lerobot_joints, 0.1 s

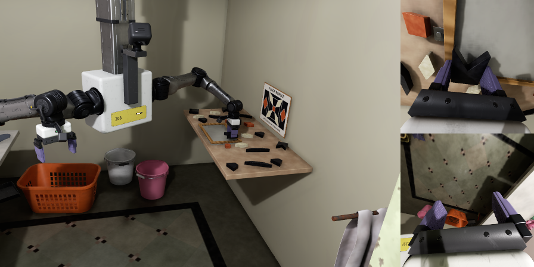R joints 154 84 -134 111 103 -106 27, 378 -492 1131, 0 0 -100, 0 -100 0, 94. L joints 81 105 -103 107 86 -69 -119, 275 622 872, 0 0 -100, -85 53 0, 58. Torso joints 302. Base. Camera 1373 -891 1636, -62 69 -39, 73 69 6
{"right_j1.pos": 153.8, "right_j2.pos": 83.8, "right_j3.pos": -134.0, "right_j4.pos": 111.2, "right_j5.pos": 102.6, "right_j6.pos": -106.2, "right_j7.pos": 26.6, "right_grip.pos": 100, "left_j1.pos": 81.0, "left_j2.pos": 105.2, "left_j3.pos": -102.5, "left_j4.pos": 107.1, "left_j5.pos": 85.9, "left_j6.pos": -69.1, "left_j7.pos": -119.4, "left_grip.pos": 62, "t1.pos": 301.8, "forward.pos": 0.0, "left.pos": 0.0, "turn_left.pos": 0.0}

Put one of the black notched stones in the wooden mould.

{"right_j1.pos": 153.8, "right_j2.pos": 83.8, "right_j3.pos": -134.0, "right_j4.pos": 111.2, "right_j5.pos": 102.6, "right_j6.pos": -106.2, "right_j7.pos": 26.6, "right_grip.pos": 100, "left_j1.pos": 80.6, "left_j2.pos": 104.9, "left_j3.pos": -103.2, "left_j4.pos": 106.8, "left_j5.pos": 85.7, "left_j6.pos": -68.0, "left_j7.pos": -119.2, "left_grip.pos": 53, "t1.pos": 301.9, "forward.pos": -0.2, "left.pos": 0.1, "turn_left.pos": 0.0}
